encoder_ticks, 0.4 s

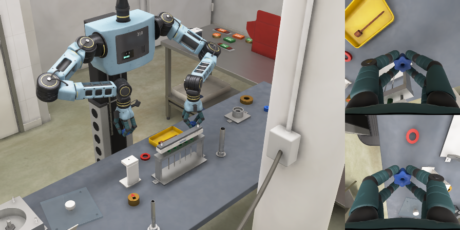R joints 60 71 -86 140 -115 82 -111, 301 -211 170, 1 0 -100, 100 3 1, 11, tips 19 -13 130, 19 14 131, -19 14 130, -19 -14 131. L joints 56 33 -76 103 -119 90 122, 426 96 134, 0 0 -100, 55 83 0, 10, tips 19 13 130, 19 -14 130, -19 -14 130, -19 15 131. Torso joints 814. Base. Camera 1634 -1195 1269, -61 59 -52, 69 72 0
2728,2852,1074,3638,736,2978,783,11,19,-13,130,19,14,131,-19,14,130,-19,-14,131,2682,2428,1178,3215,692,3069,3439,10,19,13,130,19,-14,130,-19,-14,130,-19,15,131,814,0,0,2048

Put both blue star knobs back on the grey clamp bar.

2876,2750,1145,3499,917,3084,613,0,19,-6,127,19,2,126,-19,2,126,-19,-3,126,2765,2382,1271,3212,781,3207,3631,0,19,6,127,19,-1,125,-19,-1,125,-19,4,126,813,0,0,2048
